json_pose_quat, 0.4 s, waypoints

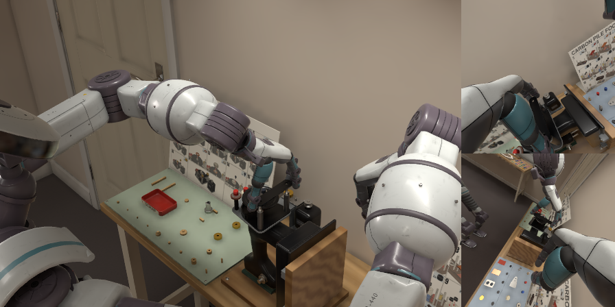R 686 -416 1168, -2 -17 -99, 10 98 -17, 4, tips 22 40 153, 24 76 155, 8 54 93. L 670 -131 1095, 1 0 -100, -100 0 -1, 113, tips 21 10 153, 35 -123 155, 8 -125 154. Base. Camera -111 -908 1948, 53 63 -56, 75 -67 -4
{"right": {"position": [0.686, -0.416, 1.168], "rotation": [0.005, -0.053, -0.995, 0.084], "gripper": 0.004, "thumb": [0.022, 0.040, 0.153], "index": [0.024, 0.076, 0.155], "middle": [0.008, 0.054, 0.093]}, "left": {"position": [0.670, -0.131, 1.095], "rotation": [0.002, -0.705, 0.709, -0.004], "gripper": 0.113, "thumb": [0.021, 0.010, 0.153], "index": [0.035, -0.123, 0.155], "middle": [0.008, -0.125, 0.154]}, "base": [0.000, 0.000, 0.000]}

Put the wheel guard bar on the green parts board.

{"right": {"position": [0.686, -0.416, 1.167], "index": [0.023, 0.075, 0.155]}, "left": {"position": [0.676, -0.091, 1.133], "rotation": [0.002, -0.706, 0.709, -0.004], "gripper": 0.098, "thumb": [0.021, 0.000, 0.155], "index": [0.033, -0.118, 0.156], "middle": [0.009, -0.121, 0.155]}}
